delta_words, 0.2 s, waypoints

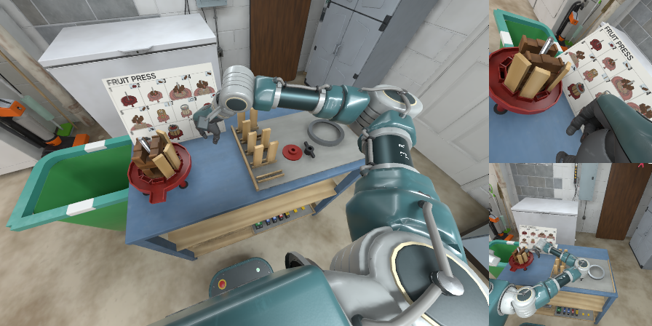R -114 392 371, -1 100 0, -85 -2 53, 14, tips 15 27 124, 15 67 126, 7 43 70, -10 41 63, -21 40 56. Base. Head -18 55. Camera 589, 0 82 57, 100 0 0

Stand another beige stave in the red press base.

R right 71 down 7 away 12 cw 13 open 1t500500500i500500500m499500502r500500502l500500502 E501500
